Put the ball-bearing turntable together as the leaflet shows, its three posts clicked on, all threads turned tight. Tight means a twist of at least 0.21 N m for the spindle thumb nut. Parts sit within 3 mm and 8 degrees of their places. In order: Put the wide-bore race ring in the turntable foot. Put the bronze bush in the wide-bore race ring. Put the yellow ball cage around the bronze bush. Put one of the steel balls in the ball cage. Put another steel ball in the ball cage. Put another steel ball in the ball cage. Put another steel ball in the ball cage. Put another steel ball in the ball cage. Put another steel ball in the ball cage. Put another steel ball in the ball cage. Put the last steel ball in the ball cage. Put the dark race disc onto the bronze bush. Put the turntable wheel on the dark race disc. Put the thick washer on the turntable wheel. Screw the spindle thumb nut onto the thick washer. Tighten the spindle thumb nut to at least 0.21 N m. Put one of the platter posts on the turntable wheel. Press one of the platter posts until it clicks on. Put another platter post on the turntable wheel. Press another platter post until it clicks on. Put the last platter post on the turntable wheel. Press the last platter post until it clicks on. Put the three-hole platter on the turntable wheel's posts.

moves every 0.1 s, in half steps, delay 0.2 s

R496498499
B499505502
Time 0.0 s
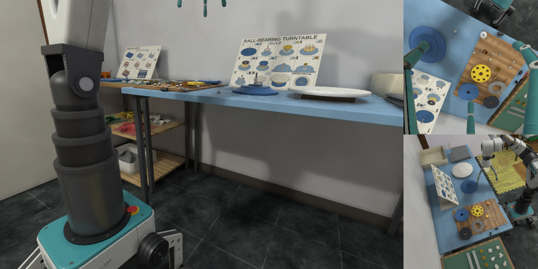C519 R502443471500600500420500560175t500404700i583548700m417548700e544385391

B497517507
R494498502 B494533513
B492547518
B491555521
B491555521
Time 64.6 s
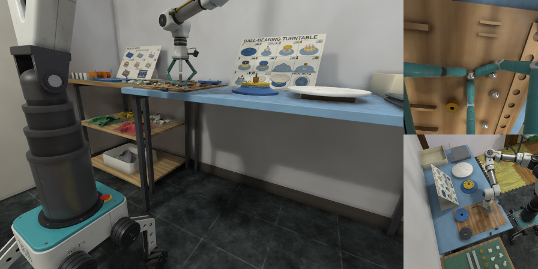C519 R477527494500600500418500443017t500485667i512507667m487508667e526432419

Rt500501499i498499499m501499499
Rt500503497i496498496m504498497
Rt500505496i493496495m507496496
Rm507496496
R498494499
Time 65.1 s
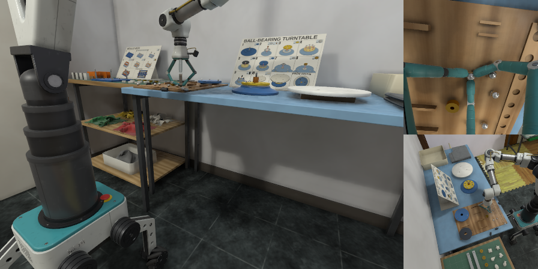C519 R477527494500600500418500443012t500488667i510506667m489507667e526432419

R498488499
R499474498e501482496
R503456497
R525450487
R556452470500504500500
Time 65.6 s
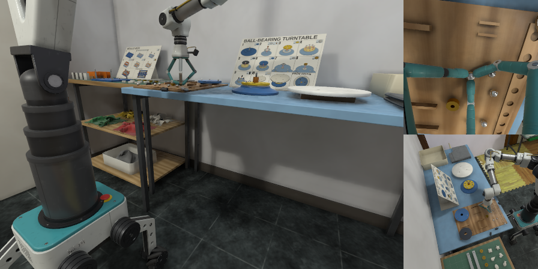C519 R477525494500600500418500443011t500489666i510506667m489506667e526431419

R592462451
R622468439500506500500e536490392
R638470430499508498500e536492376
R647472424499508498500e529494374
R651472423499508498500
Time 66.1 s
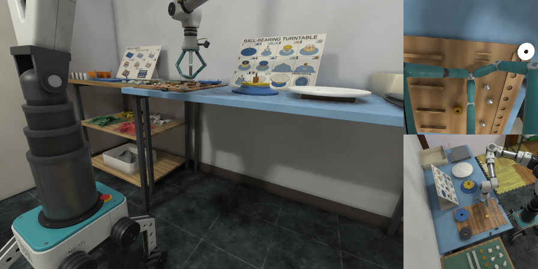C519 R492517487500600500416500445011t500489666i510506667m489506667e531427407

R650474421499508498500
R651474423498508499500
R651474423498508499500
R647472424500508500500e501502413
R645472424499508498500
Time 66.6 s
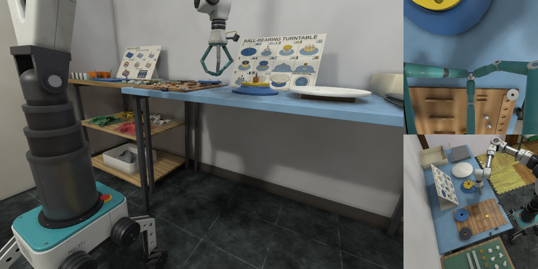C519 R522512472500600500413500450011t500489666i510506667m489506667e535427384

R634474429499506498500
R618478438499506498500
R594482451
R569486464499504498500
R543490476
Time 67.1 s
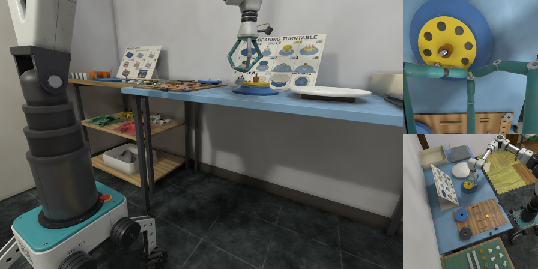C519 R549508458500600500411500454011t500489666i510506667m489506667e535428368

R523492485
hold
hold
R498496501
hold
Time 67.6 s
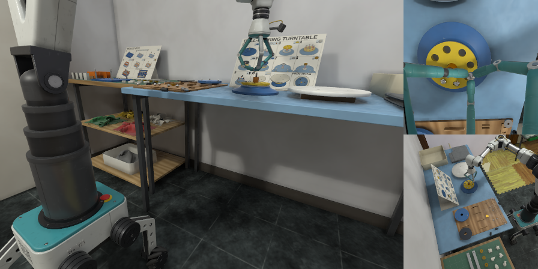C519 R557507454500600500411500455011t500489666i510506667m489506667e535429365

Rm507496496
hold
hold
R496498501
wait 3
R498514499
R498532499
R498542499
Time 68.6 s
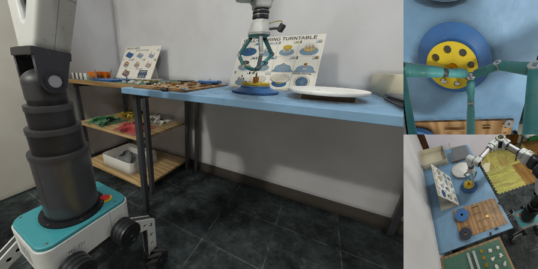C519 R557507455500600500411500455011t500489666i510506667m489506667e535429365

R498540499
R498534499e501506504
R496530499
R498526499
R496522501
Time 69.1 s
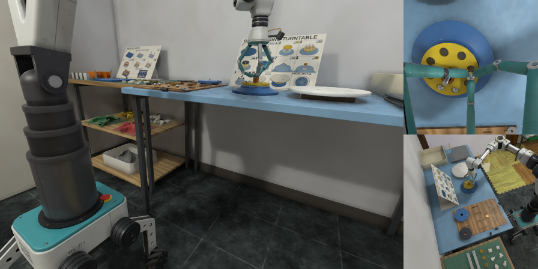C519 R557514455500600500410500455011t500489666i510506667m489506667e535430365

R498516499
hold
hold
hold
hold
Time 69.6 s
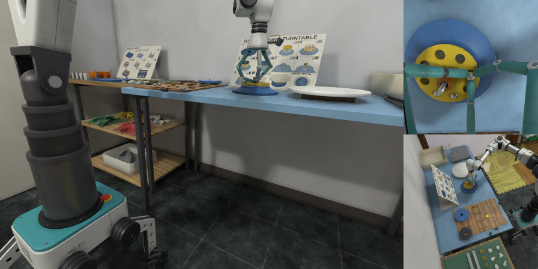C519 R557519455500600500411500455011t500489666i510506667m489506667e535431366

Rt500502500i497498499m504498498
Rt500499500i499500500m501500500
Ri501500500m499500500
Rt500499499i501501499m498501500
Rt500498499i502501499
Rt500497500i502502500m498501500
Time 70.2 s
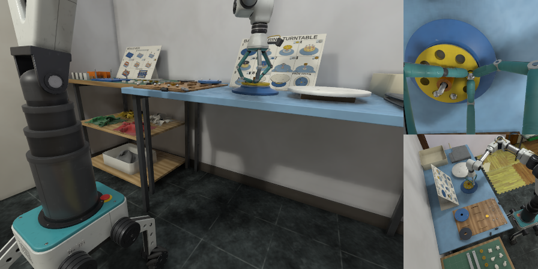C519 R557519455500600500411500455013t500487667i511506667m489507667e535431366

Rt500494501i506503501m495503500
Rt500495501i505503501
hold
hold
R498486499t500499500
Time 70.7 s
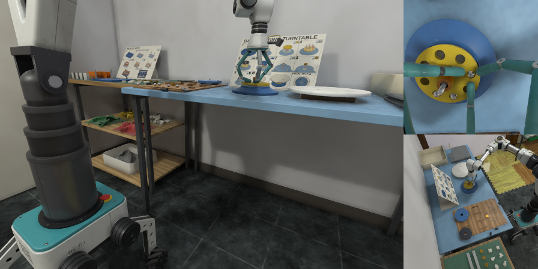C519 R557519455500600500411500455025t500481667i516509667m483510667e535431366

R498464499
R481446505
R451438518
R411450531
R376474545e502484531
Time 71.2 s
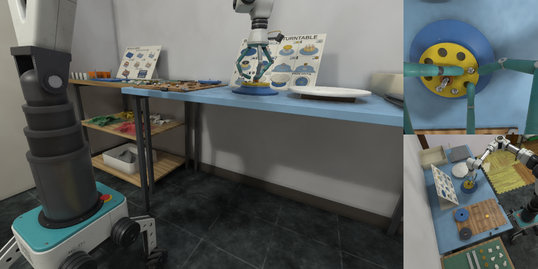C519 R556514455501600500410500455028t500480667i517510667m482510667e535430365

R351496554e503484547
R338510558
R332516559501500502500
R330520560
R332518559e496496597
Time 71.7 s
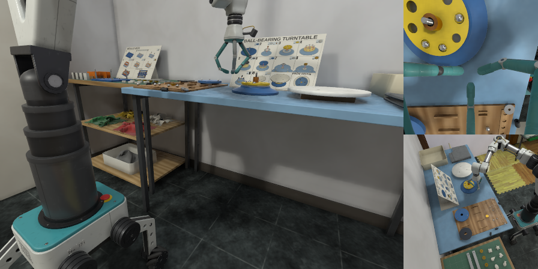C519 R531511464501600500411501455028t500480667i517510667m482510667e535427372

R332520559e493494602
R334518559e487492610
R336518558e481498617
R347516553e476502615
R364514548e473506605
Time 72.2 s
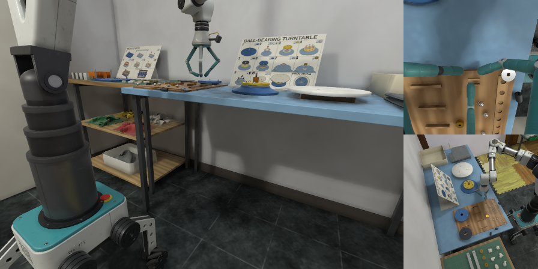C519 R499515476501600500410501455028t500480667i517510667m482510667e534426391

R390510537e474504584
R416508528
R445504518
hold
hold
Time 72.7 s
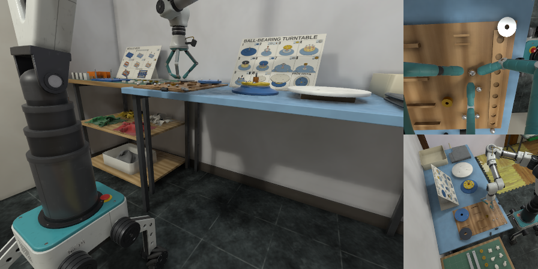C519 R476518484501600500411500455028t500480667i517510667m482510667e529426411

hold
hold
R498514499
R498528499
R498538499
R498536501
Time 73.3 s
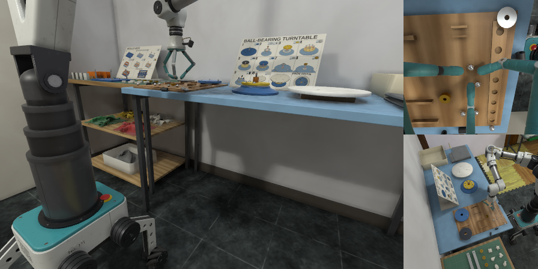C519 R473518485500600500411500455028t500480667i517510667m482510667e528426414

R498532501
R498528499
R498518499
hold
R498502499
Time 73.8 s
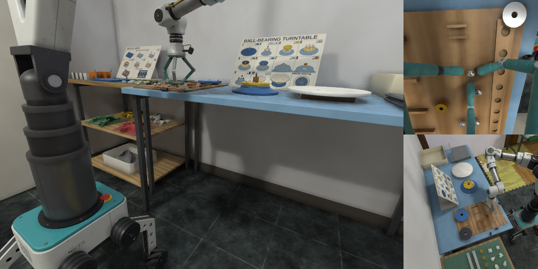C519 R474525485500600500410500455028t500480667i517510667m482510667e528431415

hold
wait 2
Rt500502500i498499500m502499500
Rt500504500i496498500m504498500
Rt500504500
Rt500504500i496498500m504498500
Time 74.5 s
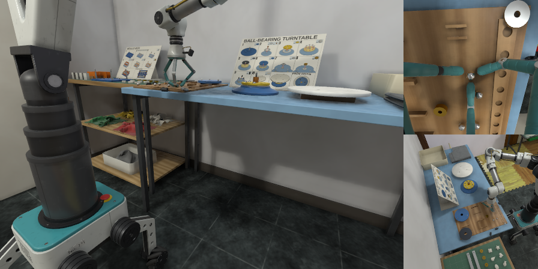C519 R474527485500600500411500455027t500480667i517510667m483510667e528431415

Rt500504500i496497500m504498500
Rt500504500i496497500m504498500
Rt500504500i496498500m504498500
Rt500501500i499500500m500499500
Rt500502498i496498497m503498498
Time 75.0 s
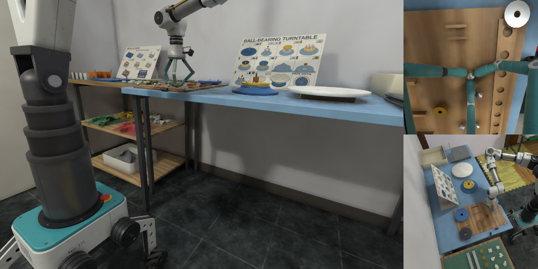C519 R474527485500600500411500455013t500487667i511506668m489507667e528431415

Rt500504497i494496496m506496496
Rt500506496i493495495m507496495
R498490501m507496496
R498480501
R504460499
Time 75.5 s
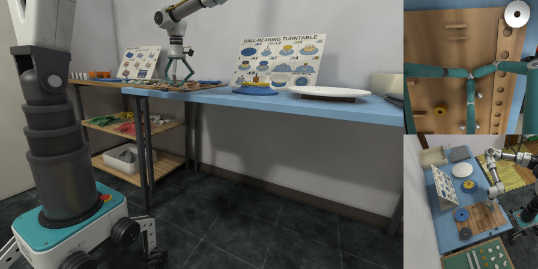C519 R474527485500600500410500455011t500488666i510505667m490506667e528431415

R513440494t500504498i493496496e506464478
R543424484
R575416473
R612422461
R640432451
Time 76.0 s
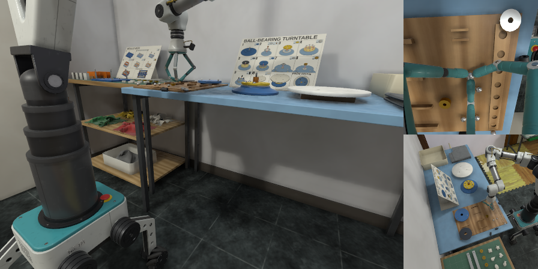C519 R476519484500600500411500455011t500488666i510505667m490506667e529427412

R657452444e525494375
R666468441e519500376
R668484439
R670490440
R672496440
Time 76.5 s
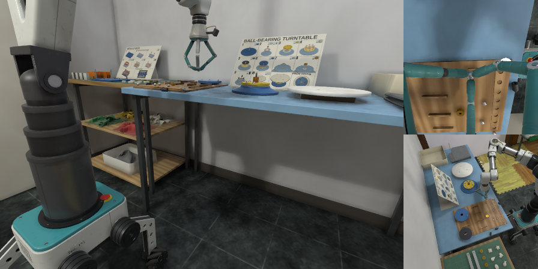C519 R502508476499600501411500455011t500488666i510505667m490506667e534423390

R672496440
R672498440e499516438
R666498439e498510449
R653496445e498508463
R634496450e498504480
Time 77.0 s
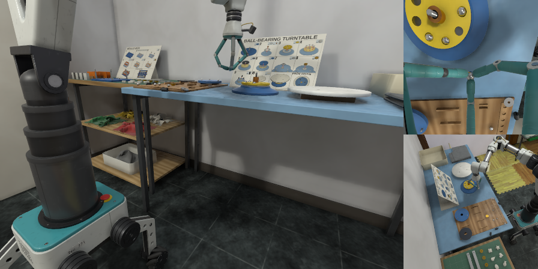C519 R536507464499600500411499455011t500488666i510505667m490506667e535427372

R608496462
R579496472
R547498481
hold
R505496496
